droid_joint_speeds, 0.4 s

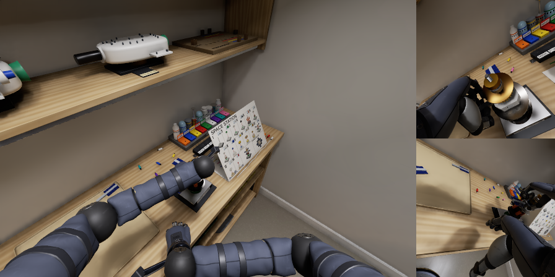R joints 35 8 -91 105 -1 -87 77, 341 100 102, 0 0 -100, 96 28 0, 96, tips 15 -12 123, 21 106 124, 4 106 125, -13 107 122, -28 104 102. L joints 50 10 -69 78 10 -104 109, 584 75 161, 9 1 -100, -60 -80 -6, 11, tips 18 -29 106, 18 -65 108, 7 -44 71, -10 -40 62, -22 -40 57. Torso joints 875. Base. Head -2 41. Camera 135 -3 775, 76 -3 -65, -3 -100 0

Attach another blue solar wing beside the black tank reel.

[0.00, 0.00, 0.00, 0.00, 0.00, 0.00, 0.00, 0.00, 0.000, 0.000, 0.000, 0.000, 0.000, 0.000, 0.000, 0.000, 0.000, 0.000, 0.000, 0.000, 0.000, 0.000, 0.000, 0.04, 0.01, 0.05, 0.08, 0.02, -0.10, -0.05, 0.89, 0.000, 0.000, 0.000, 0.000, 0.000, 0.000, 0.000, 0.000, 0.000, 0.000, 0.000, 0.009, -0.001, 0.000, 0.002, 0.000, 0.000, 0.000, 0.000, 0.00, 0.00]
